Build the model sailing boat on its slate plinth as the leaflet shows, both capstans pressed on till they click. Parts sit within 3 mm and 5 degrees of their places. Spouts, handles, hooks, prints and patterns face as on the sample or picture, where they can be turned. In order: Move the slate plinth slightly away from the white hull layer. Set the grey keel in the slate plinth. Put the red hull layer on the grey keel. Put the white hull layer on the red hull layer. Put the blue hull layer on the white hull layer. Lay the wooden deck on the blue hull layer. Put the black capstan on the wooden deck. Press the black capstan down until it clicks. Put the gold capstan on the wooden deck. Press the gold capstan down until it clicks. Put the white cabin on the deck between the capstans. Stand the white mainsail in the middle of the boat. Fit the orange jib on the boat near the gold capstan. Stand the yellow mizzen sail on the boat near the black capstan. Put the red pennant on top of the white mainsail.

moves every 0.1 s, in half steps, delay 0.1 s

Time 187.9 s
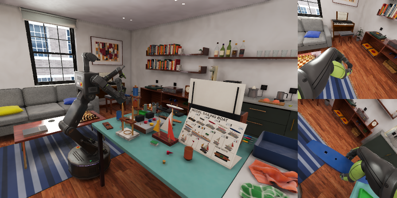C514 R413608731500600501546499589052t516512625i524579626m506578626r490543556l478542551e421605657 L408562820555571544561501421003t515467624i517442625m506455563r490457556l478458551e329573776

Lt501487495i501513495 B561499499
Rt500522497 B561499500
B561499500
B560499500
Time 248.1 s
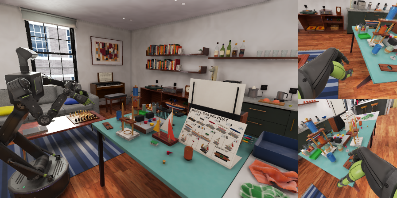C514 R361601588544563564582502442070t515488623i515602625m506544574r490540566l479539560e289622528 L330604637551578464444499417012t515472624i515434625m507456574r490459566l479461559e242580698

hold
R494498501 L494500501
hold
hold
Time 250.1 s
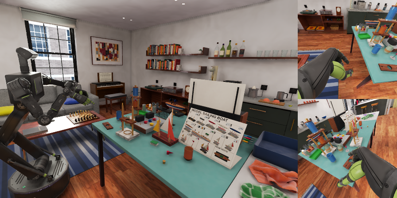C514 R360600588544563564582502442070t515488623i515602625m506544574r490540566l479539560e289622528 L329604637551578464444499417012t515472624i515434625m507456574r490459566l479461559e242580698

B505488500
R502504500500500500500 B507483500
B510478499
B512473499
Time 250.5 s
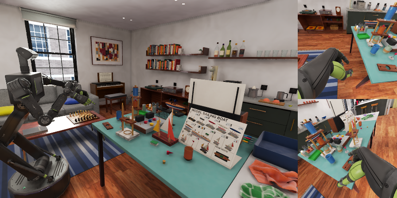C514 R364600584544563564582501442070t515488623i515602625m506544574r490540566l479539560e293622524 L332604633551578464444499417012t515472624i515434625m507456574r490459566l479461559e246580694

B513468499
B515464500
B517460500
B519456499
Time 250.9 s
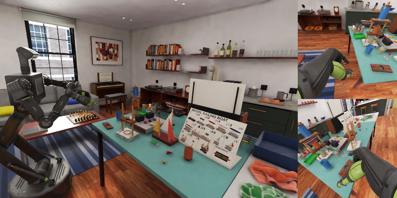C514 R374600573544563564582501442070t515488623i515602625m506544574r490540566l479539560e303622513 L343604622551578464443499418012t515472624i515434625m507456574r490459566l479461559e256580684

R495500497 B521453499
B522449499
B523445499
B525441500
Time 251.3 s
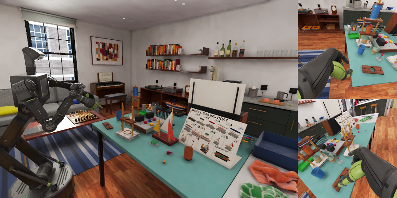C514 R390601558544564563581502442070t515488623i515602625m506544574r490540566l479539560e316623494 L359605607551578464443498418012t515472624i515434625m507456574r490459566l479461559e274580666

B525439500
B526439499
B527438498
B529435498
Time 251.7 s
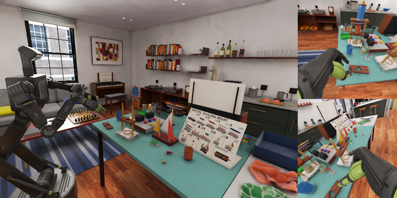C514 R406599536545563564581501442070t515488623i515602625m506544574r490540566l479539560e336623472 L375604586551578464443499418012t515472624i515434625m507456574r490459566l479461559e295581644

B529434499
B528434499
B528433499
B528433499
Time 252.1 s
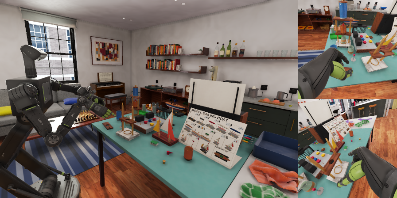C514 R430601512545563563581502441070t515488623i515602625m506544574r490540566l479539560e357622449 L399605561550578464443499418012t515472624i515434625m507456574r490459566l479461559e318581620

B528434499
B528436499
B527438499
B526439499
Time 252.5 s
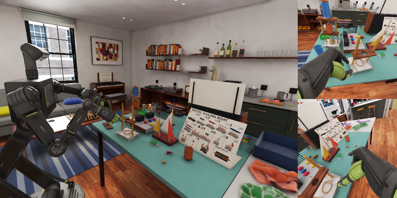C514 R451601488545563563581501441070t515488623i515602625m506544574r490540566l479539560e378622425 L420605538550578464443499418012t515472624i515434625m507456574r490459566l479461559e339581597

B525441499
B524444499
B522447499
B521450499
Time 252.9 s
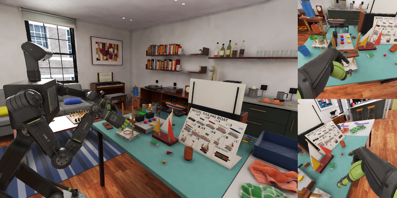C514 R470600467545563563581501441070t515488623i515602625m506544574r490540566l479539560e397623404 L439604517550578463442499418012t515472624i515434625m507456574r490459566l479461559e359581576

B520454499
B518458499
B516462499
B515466500
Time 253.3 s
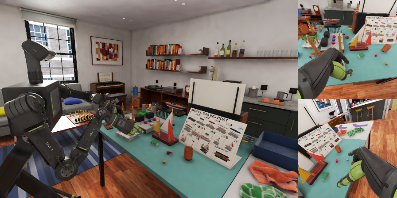C514 R485601450545563563581502441070t515488623i515602625m506544574r490540566l479539560e411623388 L455605500550578463442499419012t515472624i515434625m507456574r490459566l479461559e374581560

B513471500
B510475499
B508480499
B506485500
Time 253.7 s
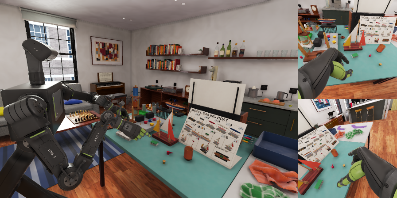C514 R494601439545563563580502441070t515488623i515602625m506544574r490540566l479539560e421623377 L464605489550578463442499419012t515472624i515434625m507456574r490459566l479461559e384581549

B505490500
hold
hold
hold
